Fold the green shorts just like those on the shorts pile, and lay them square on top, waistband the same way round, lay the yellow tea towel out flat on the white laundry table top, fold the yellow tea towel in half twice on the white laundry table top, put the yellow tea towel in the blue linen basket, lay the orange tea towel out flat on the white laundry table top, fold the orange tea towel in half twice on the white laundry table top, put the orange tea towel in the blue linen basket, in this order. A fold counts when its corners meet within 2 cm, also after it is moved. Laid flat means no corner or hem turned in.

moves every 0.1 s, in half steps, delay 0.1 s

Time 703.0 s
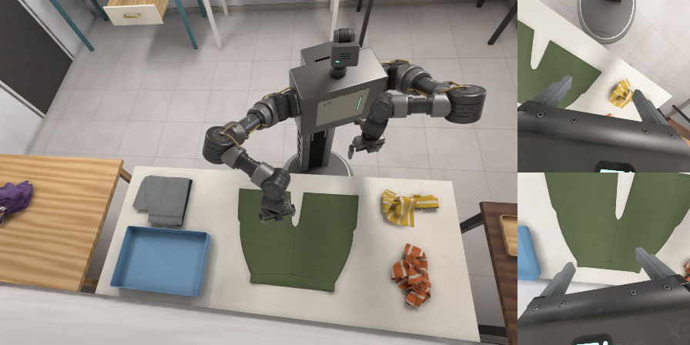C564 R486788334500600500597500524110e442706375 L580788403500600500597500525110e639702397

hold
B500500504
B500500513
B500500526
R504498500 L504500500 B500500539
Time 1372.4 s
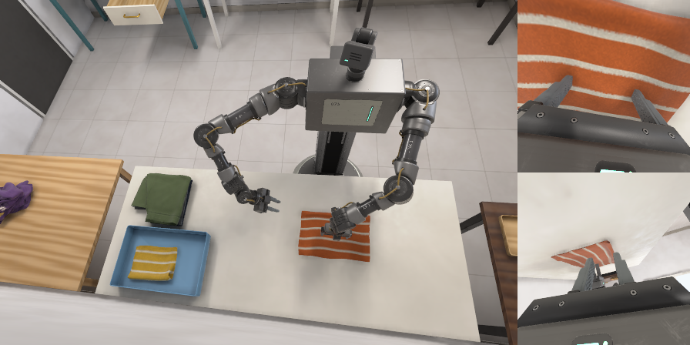C564 R484842364570571493517494598035e415752415 L551865333500600500599500486108e601768352

L498500500
L500502500
L500506500
L502506500
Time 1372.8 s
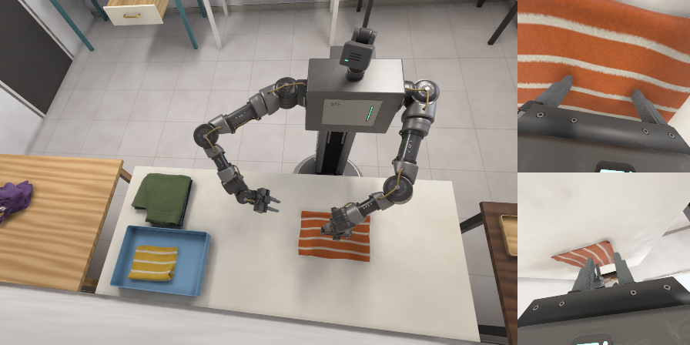C564 R484843364570571493517494598035e415752415 L551866333500600500599500486108e601769352

L500506502
L500506500
L500506500
L500504500
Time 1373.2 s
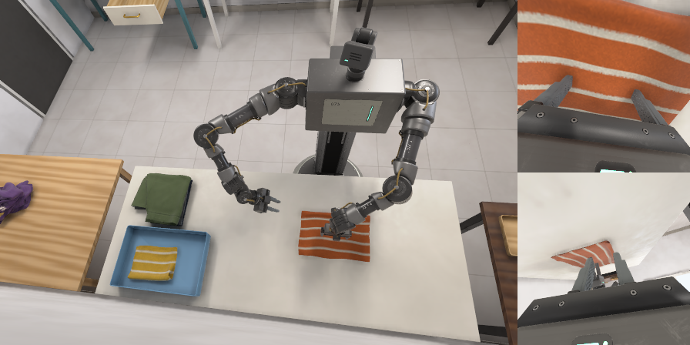C564 R484843364570571493517494598035e415752415 L551867333500600500599500486108e600769353

hold
L500500500
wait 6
L500502502
hold
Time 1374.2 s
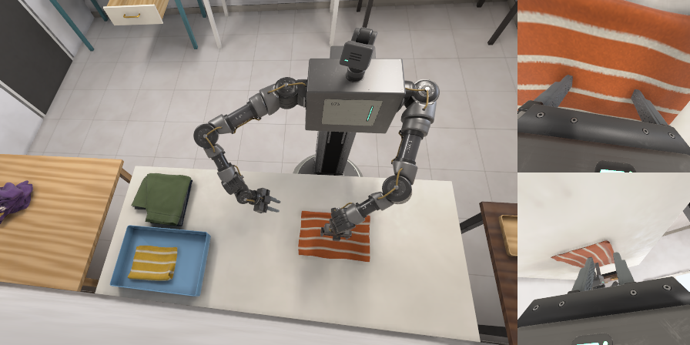C564 R484843364570571493517494598035e415752415 L551867333500600500599500486108e600769353

hold
L500504500
hold
L500502502500502500500
L501502506500508500500
L503502510500516500500
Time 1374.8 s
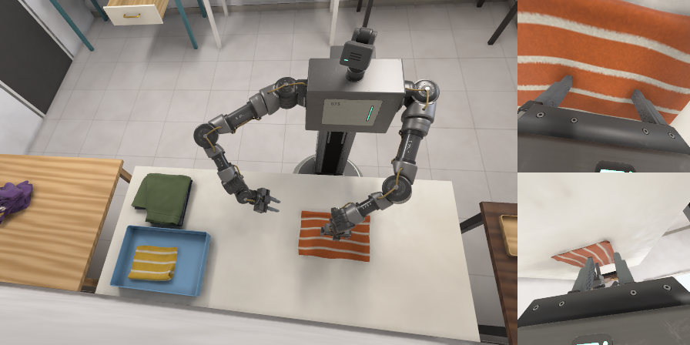C564 R484843364570571493517494598035e415752415 L550867333500600500599500484108e600769353

L503502514500522500500
L504502518500526500500
L506502520500530500500
L506502520500530500500
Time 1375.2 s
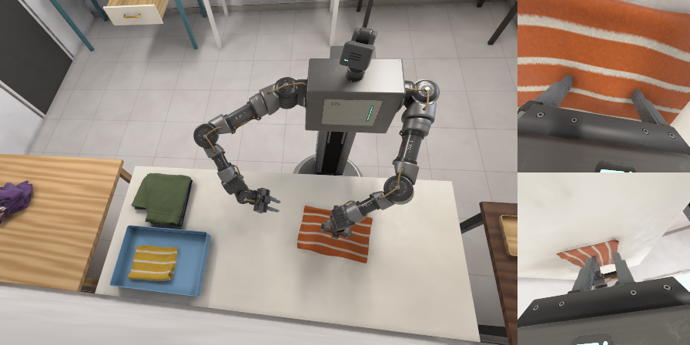C564 R484843364570571493517494598035e415752415 L551867337500600500594500466108e602769352

L506502518500528498500
L506502518500528498500
L504504520500530500500
L506502520500530500500
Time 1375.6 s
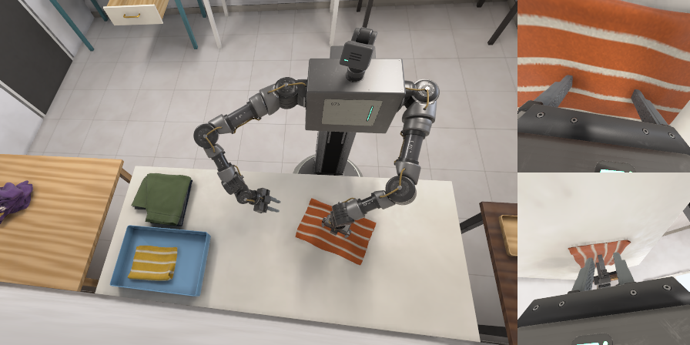C564 R484843364570571493517494598035e415752415 L552867340500600499585500448108e604768351

L506502520500530498500
L506502518500530498500
L504502520502530500500
L506502518500528500500
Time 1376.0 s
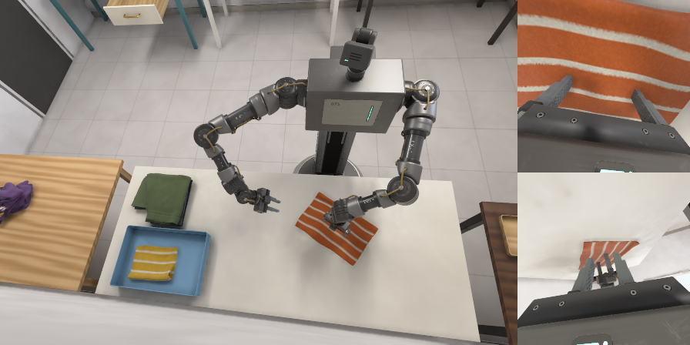C564 R484843364570571493517494598035e415752415 L553867344500600500572500431108e605767351

L506502518500528498500
L506502518500530498500
L506504520500530500500
L506502520500530500500
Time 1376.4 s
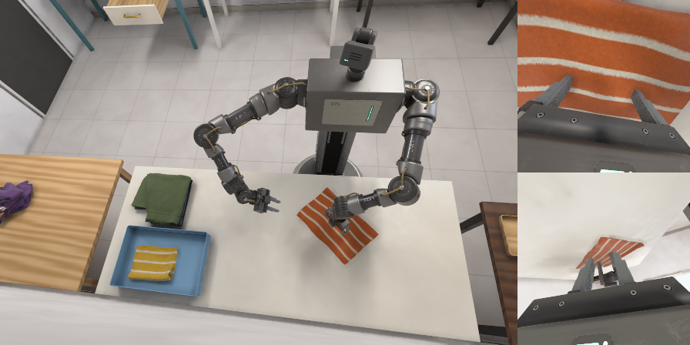C564 R484843364570571493517494598035e415752415 L554867348500600500557500418108e605766350

L506502518500530498500
L504502518500528498500
L506502520500528500500
L506504520500530500500
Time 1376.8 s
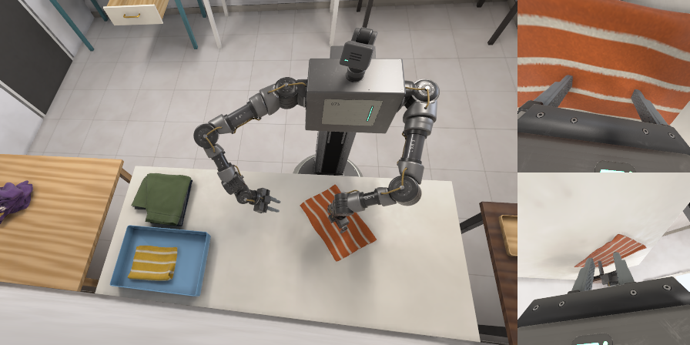C564 R484843364570571493517494598035e415752415 L554867352500600500539500408108e606765350

L506502520500530500500
L506502521500530498500
L506504521500530498500
L504504524500528500500
